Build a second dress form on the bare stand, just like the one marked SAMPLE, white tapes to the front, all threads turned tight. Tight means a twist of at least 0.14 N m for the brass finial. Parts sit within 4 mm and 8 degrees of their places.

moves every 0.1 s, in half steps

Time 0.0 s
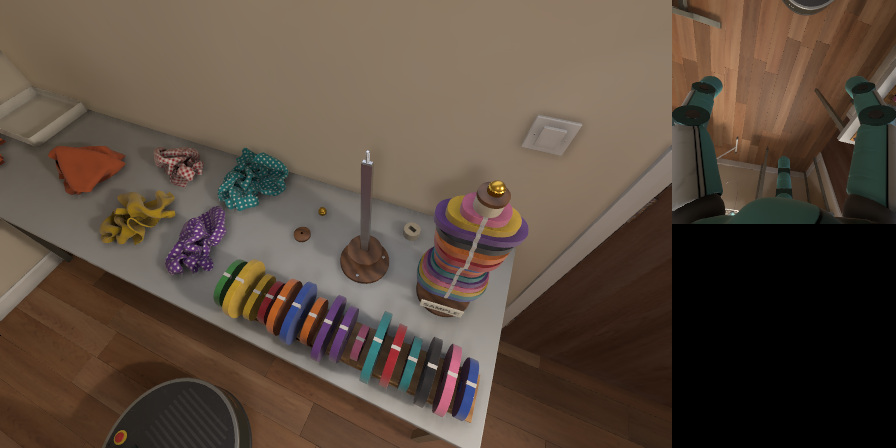C554 R446626180500600500563500578148t500416653i573542653m427542653e402587224

hold
R507500505500502500500t500506500i495497500m505497500
R515504513499504498500t500512500i490494500m510494500
R535502525497508495500t500511500i490494500m510494500
R557500539494510487500t500509500i491495500m509495500
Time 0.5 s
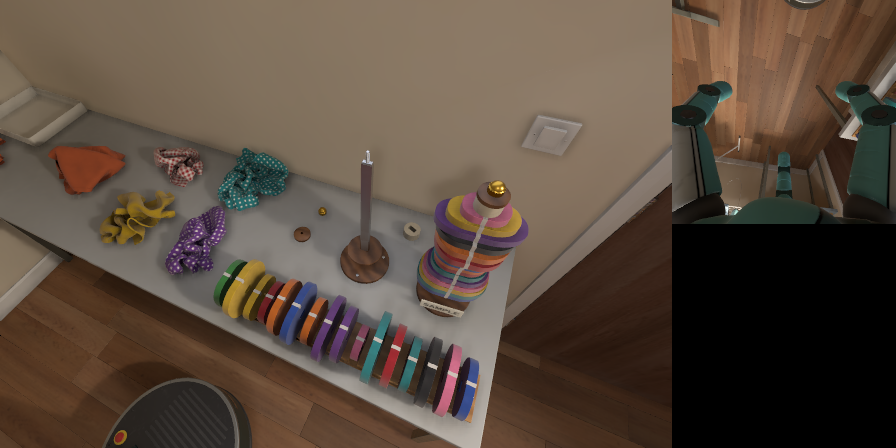C554 R451626183503600499566499575128t500427653i562536653m438536653e403585225

R575494552492510479500t500506500i491495500m509495500
R585488563490506471500t500505500i491495500m509495500
R587480569492504466500t500505500i491495500m509495500
R584476572493504463500t500507500i491495500m509495500
R579472575495506462500t500508500i491495500m509495500
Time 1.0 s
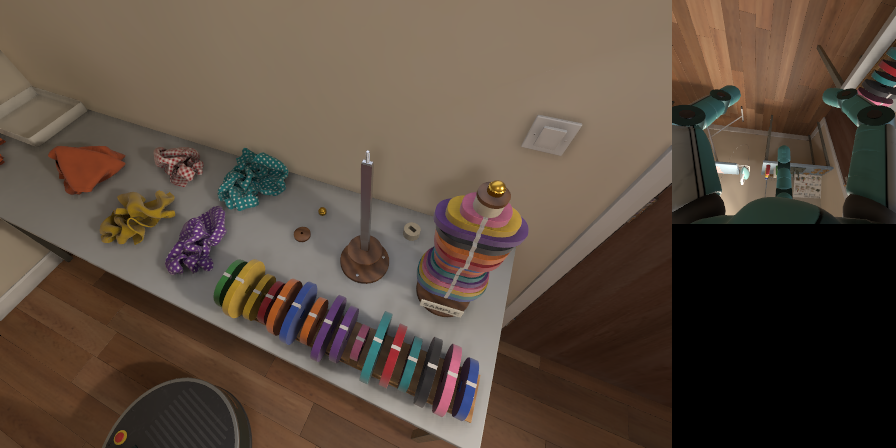C554 R473622200529595491568487572101t500437653i550529653m450529653e408583236

R576470578495506462500t500508500i490494500m510494500
R574466582498504463500t500508500i490494500m510494500
R568464585500504464500t500508500i491495500m509495500
R561462588504504462500t500508500i496497500m504497500
R556460591507504463500t500508500i497498500m503498500
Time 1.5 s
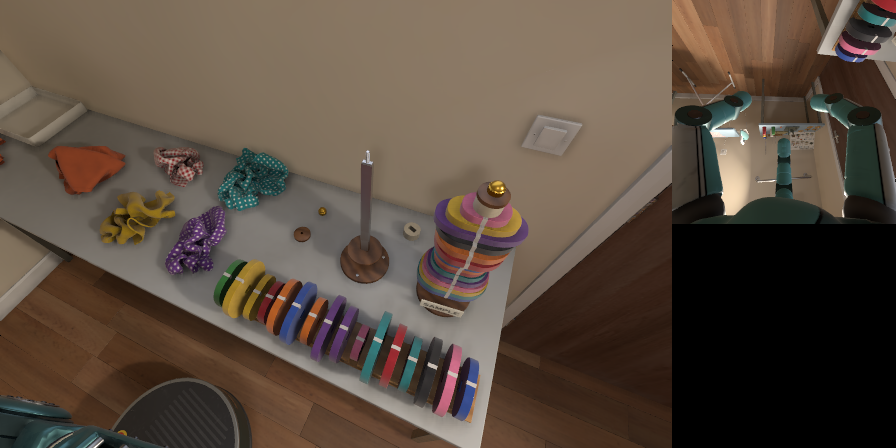C554 R492613221557581488563465569075t500450653i538522653m462522653e410586248

R550458593507504463500t500500499i498499499m502499499
R546456593507504465500t500509498i486492496m514492496
R539456597510504466500t500503500i499500500m501500500
R533454600515504466500t500505501
R527454600516504465500
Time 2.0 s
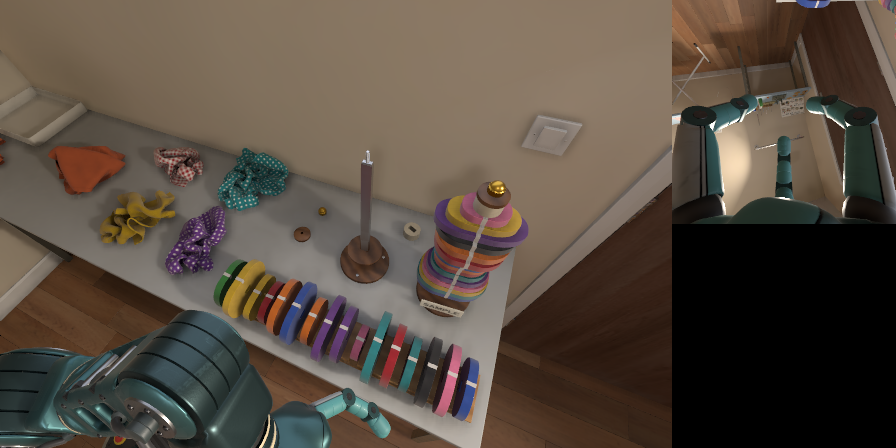C554 R503601246579561492552441562066t500456653i535520652m465520652e410589261

R523452600517504467500t500502500
R516450601518504469500
R510450602521504470500
R501450602523502471500
R497450602523502471500
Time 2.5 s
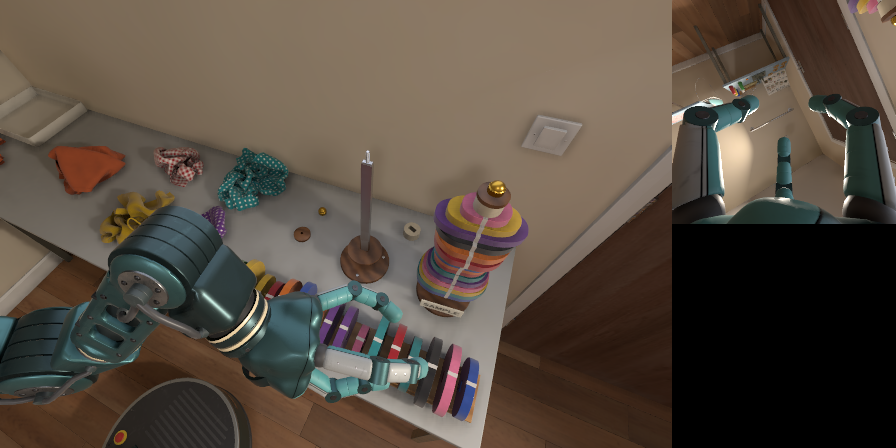C554 R506587272592538498535419548067t500458652i536521653m464521653e408592273

R490450603526502472500
R485450601530502474500
R478450600531500476500
R471450599532500475500
R465454597534498479500
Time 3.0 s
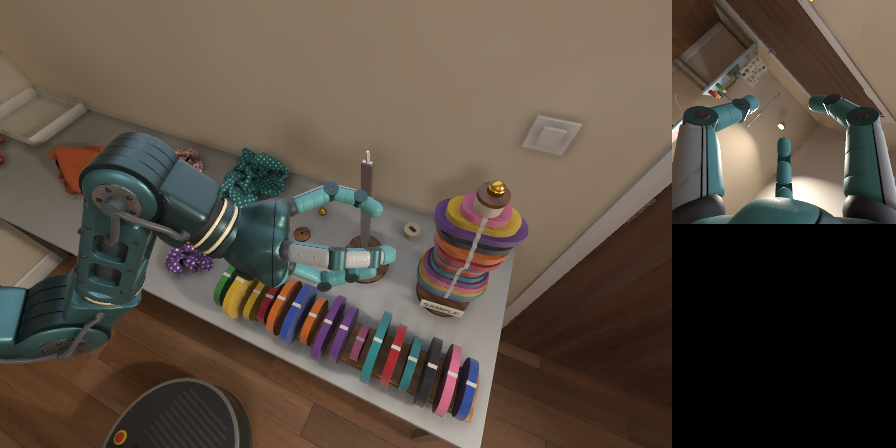C554 R501574298599516503515404523067t500458652i536521653m464521653e404595285

R460454595535498481500
R456454593536498482500
R451458591537498484500
R446460585538496486500
R442462582539494488500
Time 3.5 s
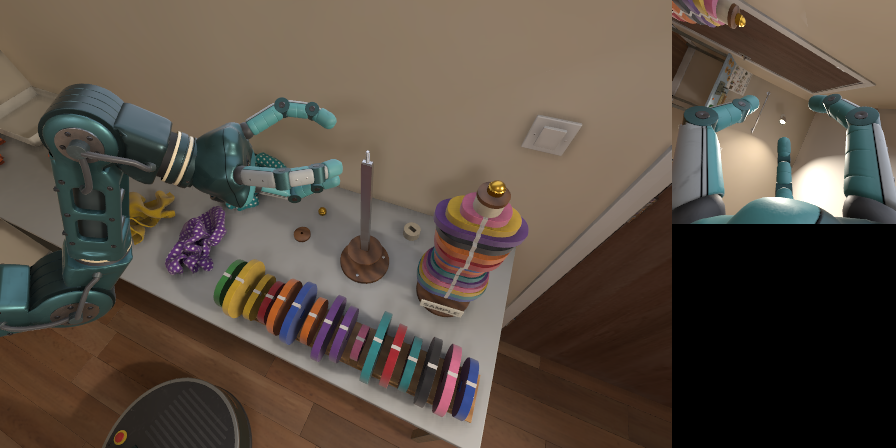C554 R489562321600501508501400491067t500458652i536521653m464521653e398598296

R440464577540494491500
R436466574541494493500
R434470570539494494500
R431474568538492497500
R429474564539490498500
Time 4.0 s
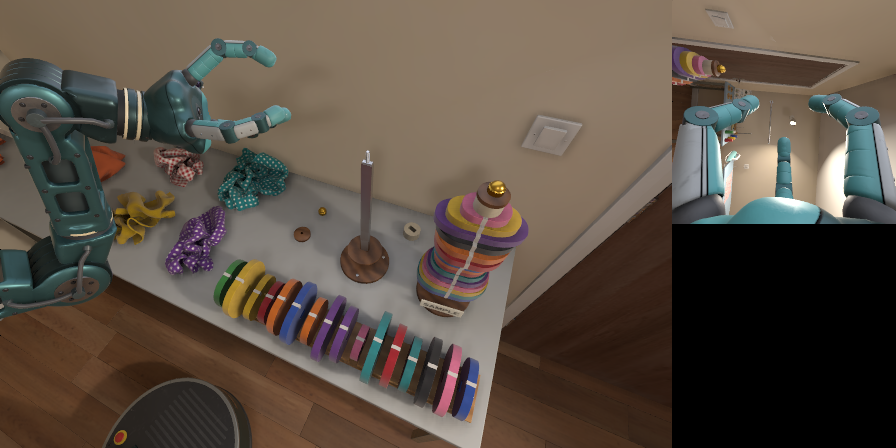C554 R474555338599493511498408460067t500458652i536521653m464521653e391601306

R427474560540490500500
R425478557539490503500
R424482553538488506500
R427484547537488507500
R434484542532488506500
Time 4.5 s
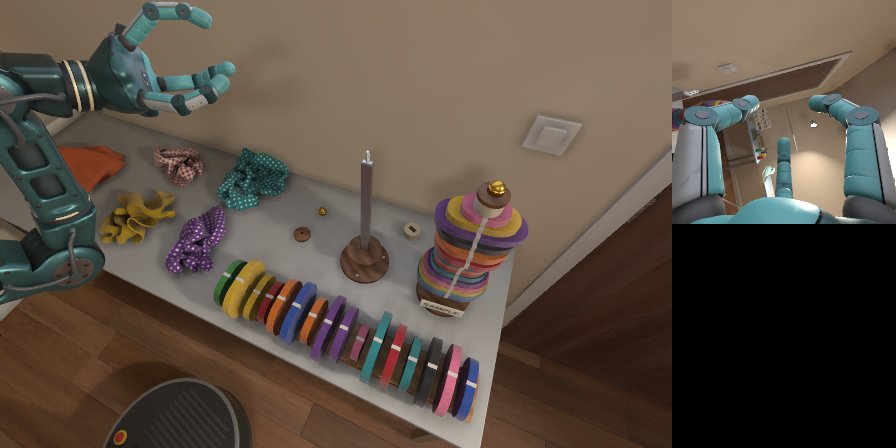C554 R455549353598491518506428431067t500458652i536521653m464521653e382603313

R449488532524490504500
R464492522517494503500
R482496513510498502500
R494498505
hold
hold
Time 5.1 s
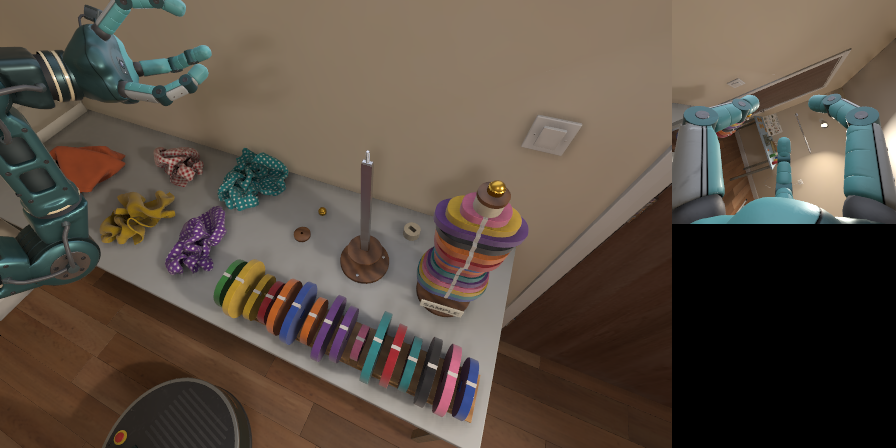C554 R446547358597491521511438422067t500458652i536521653m464521653e378604316

B500500499
B501500495
B504500486
B507500475
R504502500 B509500465
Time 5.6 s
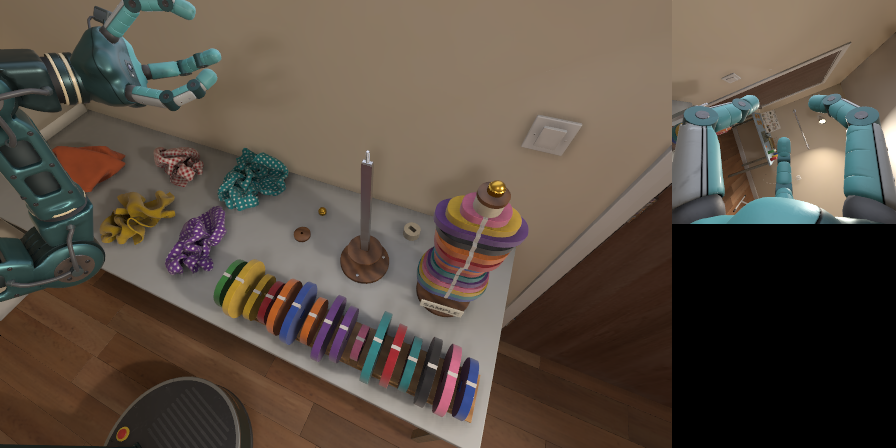C554 R452547353598491516507438422067t500458652i536521653m464521653e381604315

R506502499 B511500456
R505500497 B514499448
B516499440
B518499434
R502502499 B519499428
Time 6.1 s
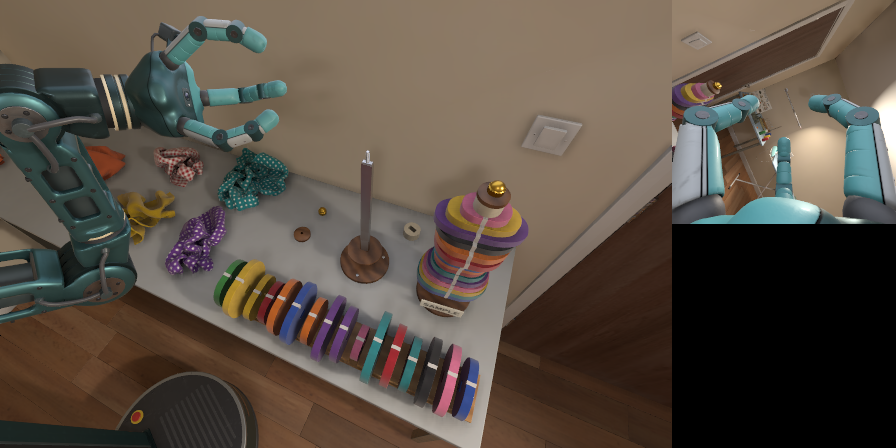C554 R477547329600491496491438422067t500458652i536521653m464521653e398604307

B521498422
R504500498 B522498418
B523498416
R501500497 B522498415
B522498414
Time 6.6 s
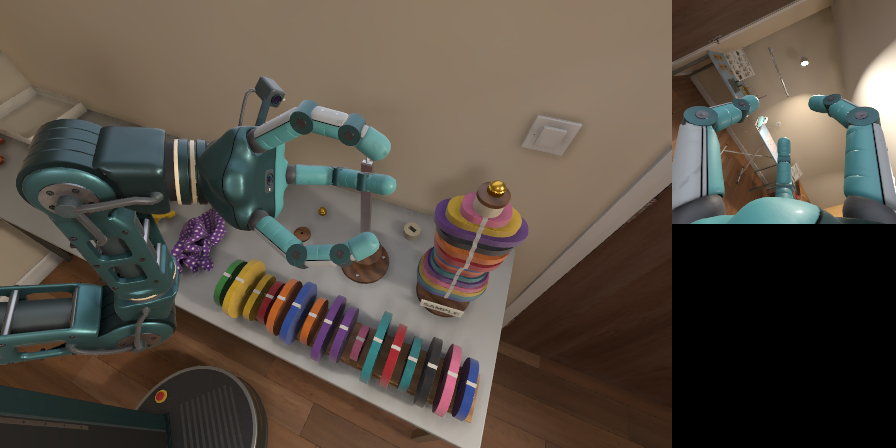C554 R503548287594491467469438428067t500458652i536521653m464521653e420604289

B523498414
B523498417
B521498420
B520498425
B519498431
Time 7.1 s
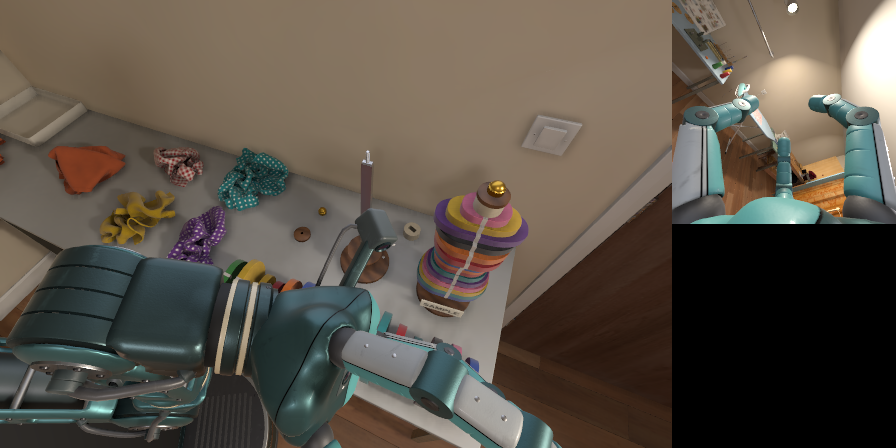C554 R515548240581491442450438440067t500458652i536521653m464521653e436604265

B517499437
B515499444
R499498503 B513499451
B510499460
B508499469
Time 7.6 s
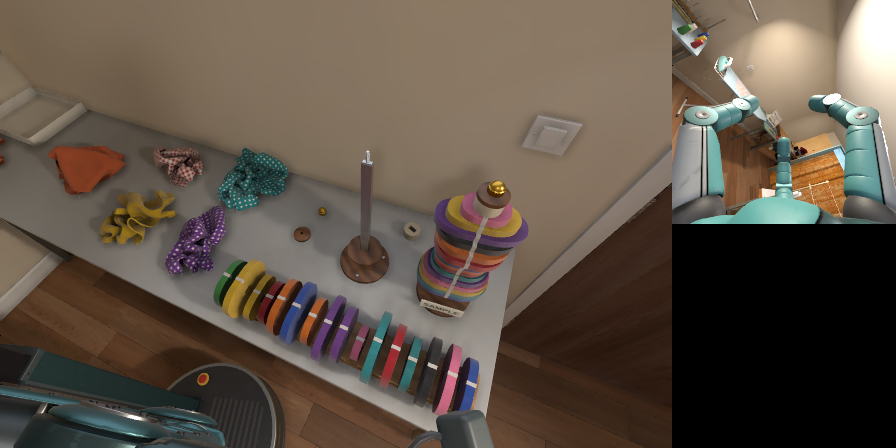C554 R515548210569491428440438450067t500458652i536521653m464521653e443604247

R497500504 B505499479
B503499489
R498500505 B503499500
B508499511
B516500524
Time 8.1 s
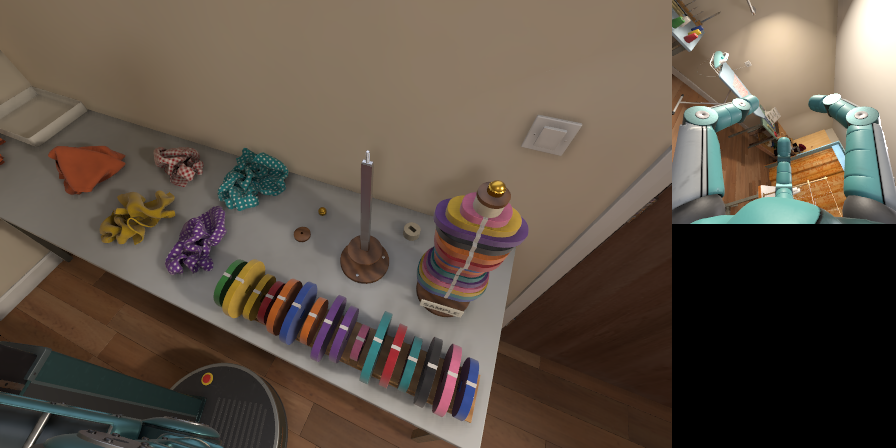C554 R516547208568491427439438451067t500458652i536521653m464521653e445604245

R507502501500498500500 B525500538
B533501550
R513506503 B540502561
B546503571
R504500507 B551504577
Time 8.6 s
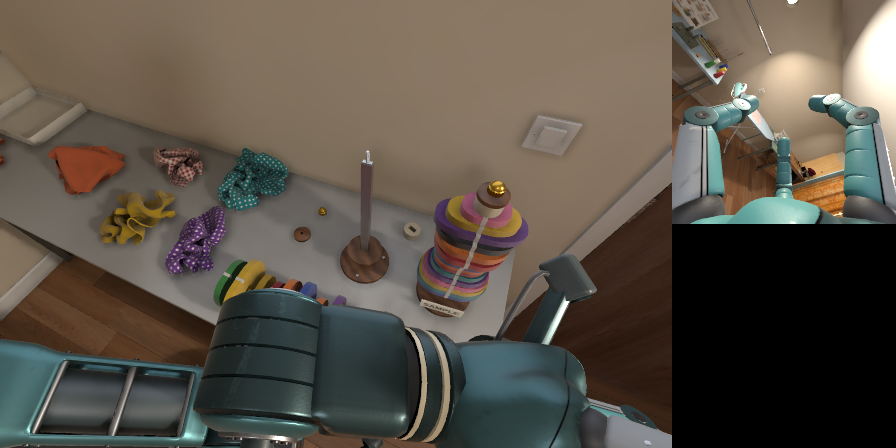C554 R540548233579491440448438441067t500458652i536521653m464521653e464604259

B555504582
B558505586
B559505587
B559505586
B557505582
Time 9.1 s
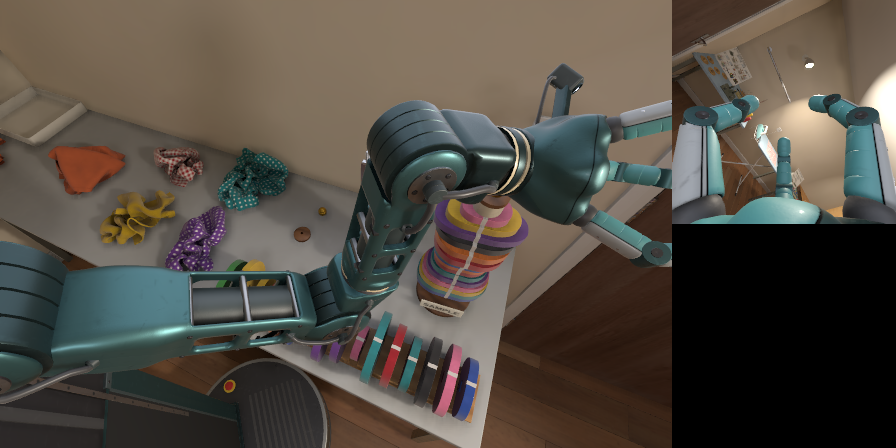C554 R570548288593491465467438428067t500458652i536521653m464521653e489604290

B554505579
B550505573
B546504564
B540503553
B532503542
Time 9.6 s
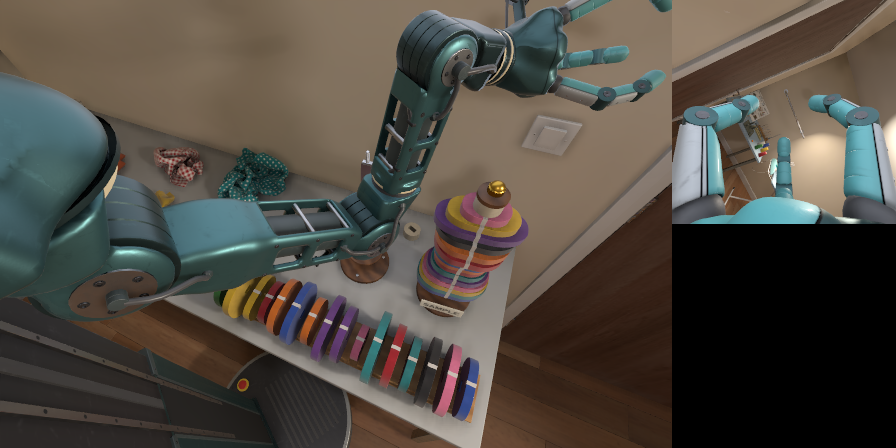C554 R581548344599491491488438423067t500458652i536521653m464521653e502604322

R497498495 B524502532
R496496491 B515502520
B507501508
R496496491
hold
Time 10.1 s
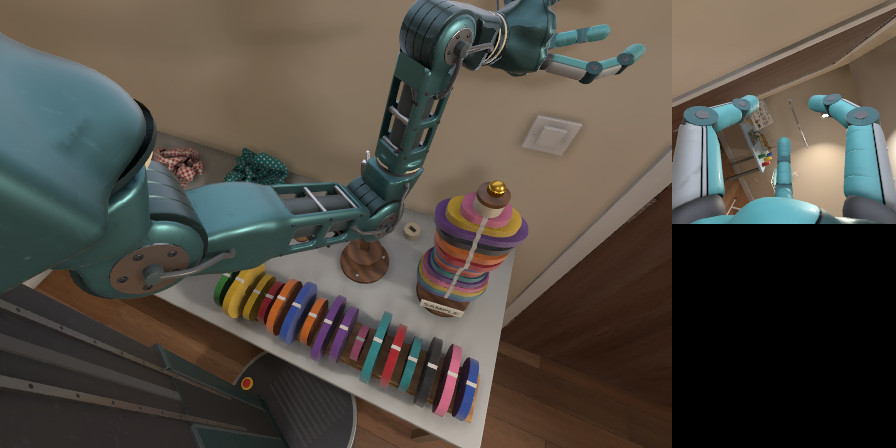C554 R582547354600491496491438422067t500458652i536521653m464521653e505604330

hold
hold
hold
R501504502 B500500500
R500514500e500514500
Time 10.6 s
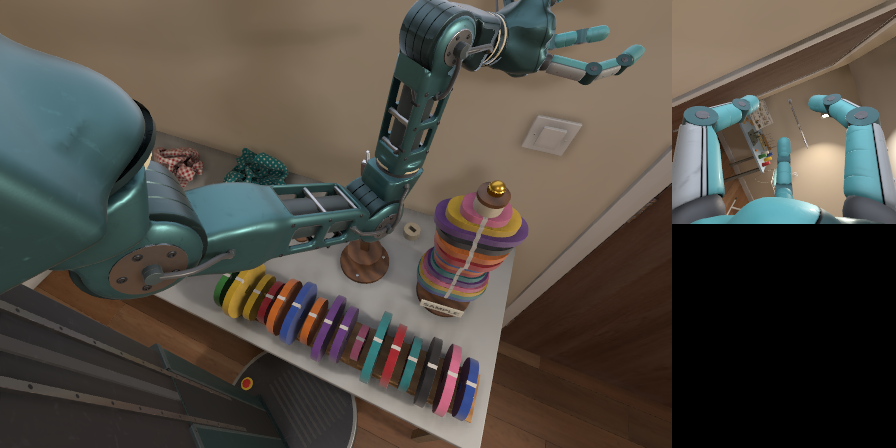C554 R582548354600491496491438422067t500458652i536521653m464521653e505604330

R499530498e500532500
R499546498e499546498
R500556500e494554496
R501550502e496548497
R501542502e500544500
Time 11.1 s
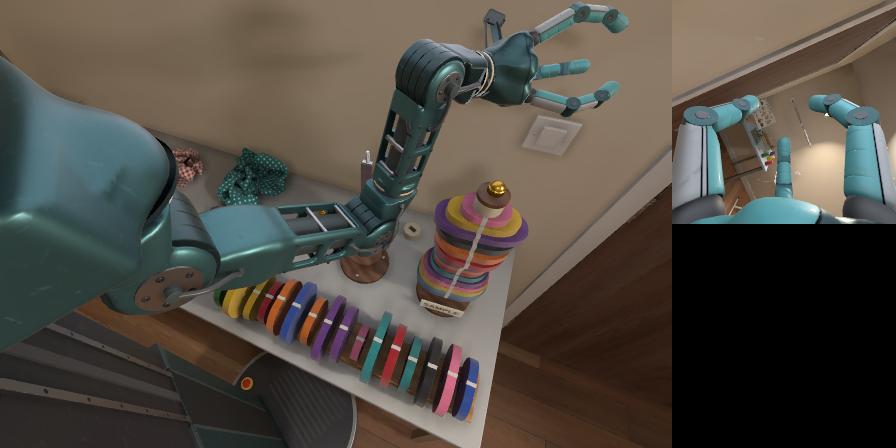C554 R582560354600491496491438422067t500458652i536521653m464521653e504615330

R500540500e501542502
R499542498e501542502
R499536498e504538503
R500524500e506526504
hold
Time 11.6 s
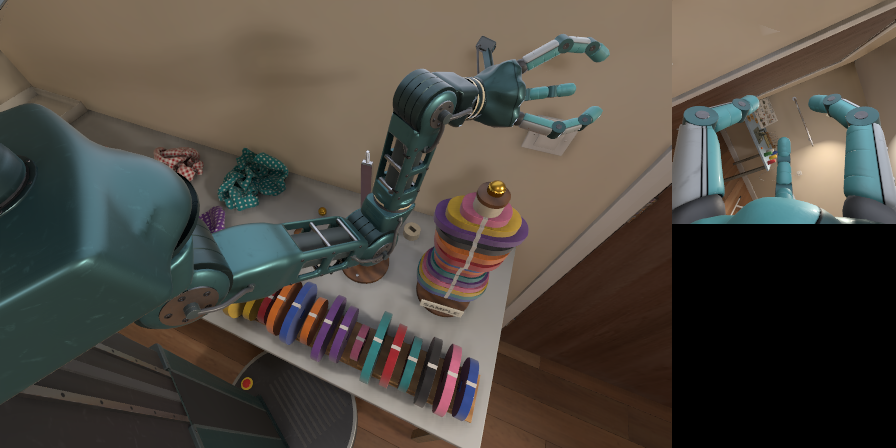C554 R582568354600491496491438422067t500458652i536521653m464521653e505625330

hold
hold
hold
hold
R503504501502502504500
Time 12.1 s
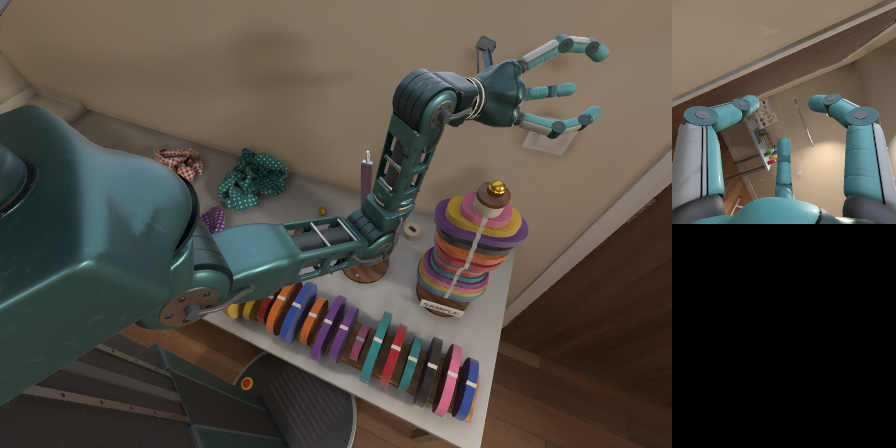C554 R582568354600491496491438422067t500458652i536521653m464521653e505625330

R508508503504504509500
R512522510511504517500
R516540519514504524500
R517562530519504529500
R517578539522504531500
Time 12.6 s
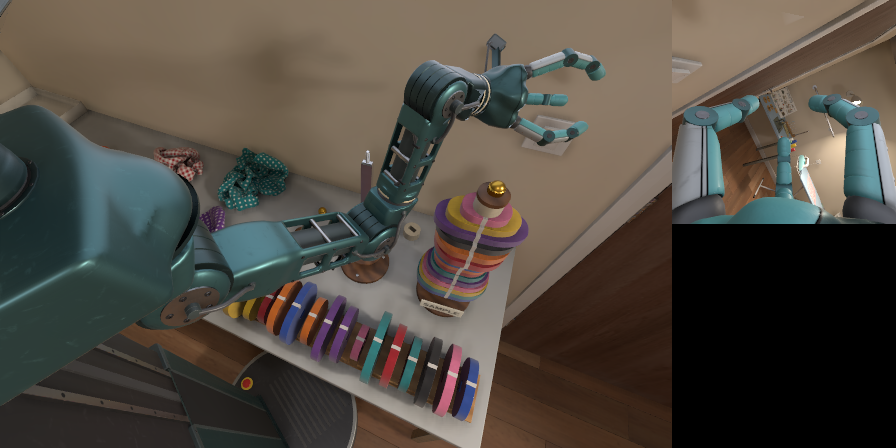C554 R585579358599510492499447415067t500458652i536521653m464521653e506623332

R511594546523504533500
R508598547523504533500
R501600547523506533500
R496600546521506534500
R491602545521508534500
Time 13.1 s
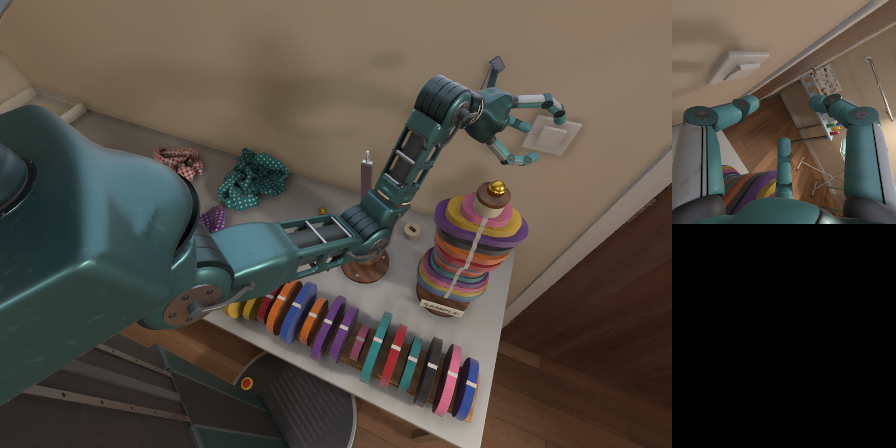C554 R586605370591541492507466406067t500458652i536521653m464521653e502626333

R487602542521508534500
R482604540519510535500
R476602538518510536500
R473600536517510534500
R469598533517512534500
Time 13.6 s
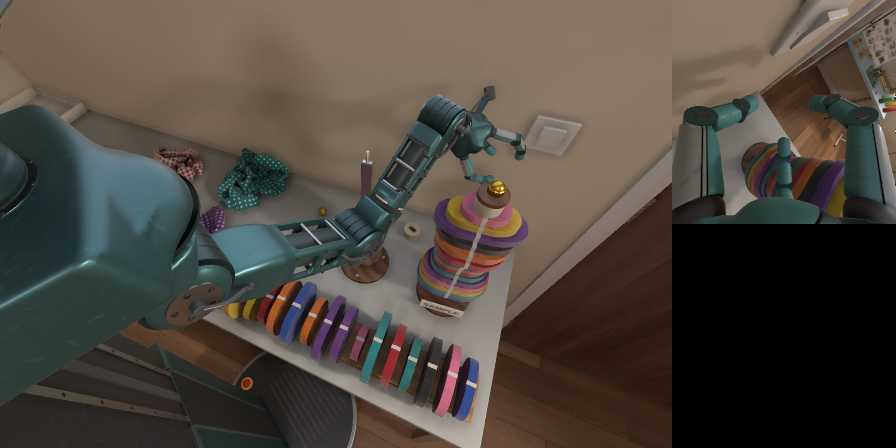C554 R580632380573568493505484401067t500458652i536521653m464521653e498630333

R465598533517512534500
R460596533517514534500
R454594529515514535500
R452592528513516536500
R450590525513516536500
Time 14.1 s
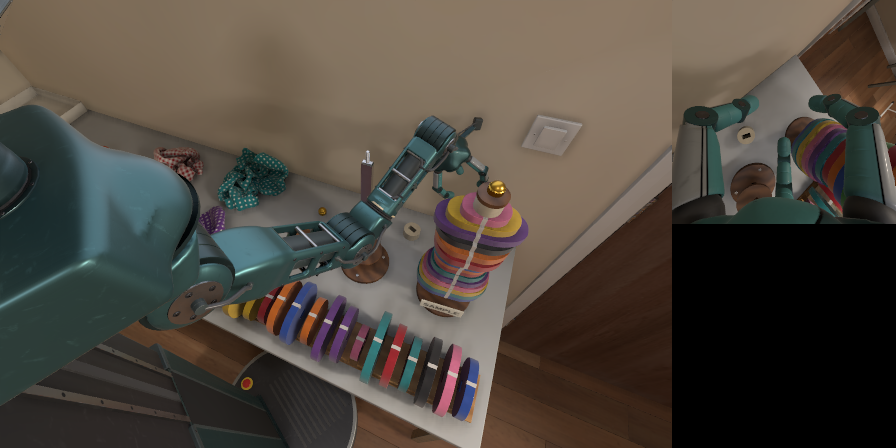C554 R570654387551586495496496400067t500458652i536521653m464521653e495633334

R447588524511516535500
R445586520511518535500
R443582519511520535500
R439580517510520533500
R439578517508520534500
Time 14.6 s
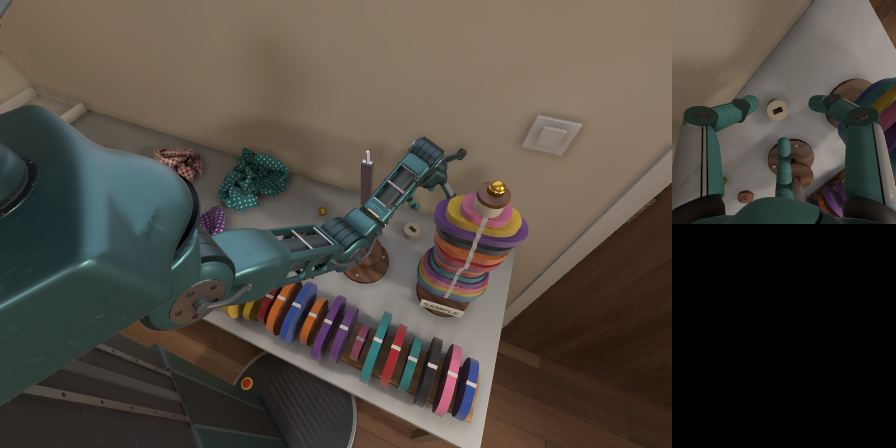C554 R553679393519598497478502403067t500458652i536521653m464521653e491636333

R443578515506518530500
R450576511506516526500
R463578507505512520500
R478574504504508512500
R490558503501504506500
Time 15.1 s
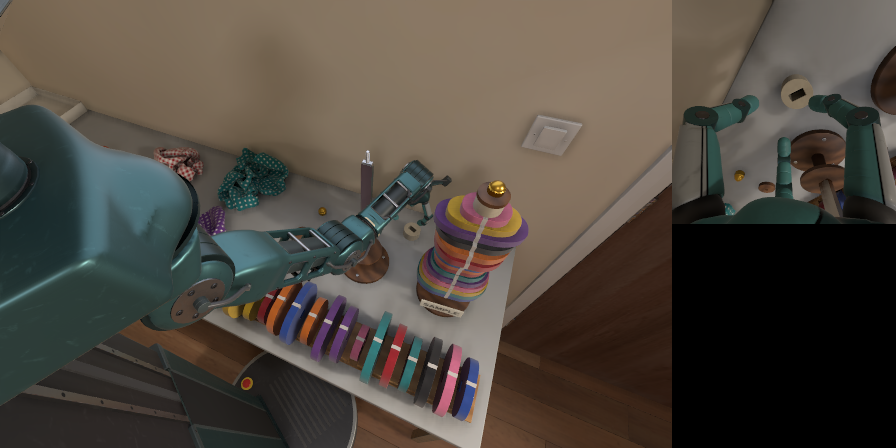C554 R542698395500600500467500406067t500458652i536521653m464521653e489638333

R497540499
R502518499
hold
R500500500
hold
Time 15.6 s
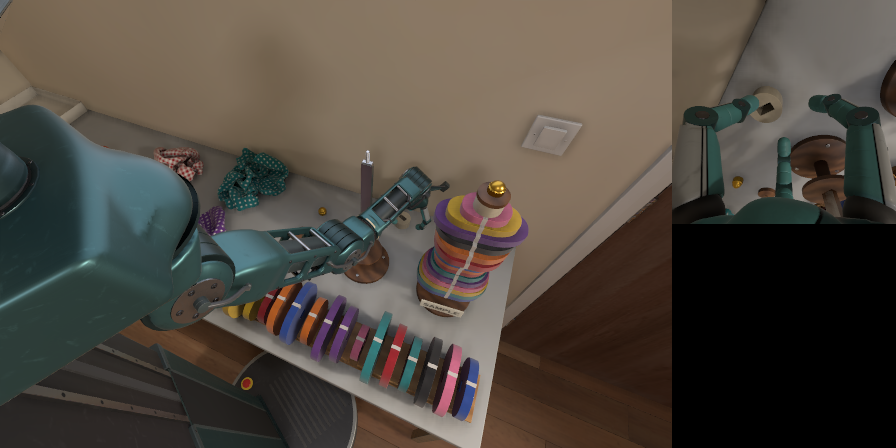C554 R542702395499600500466500406067t500458652i536521653m464521653e489638333

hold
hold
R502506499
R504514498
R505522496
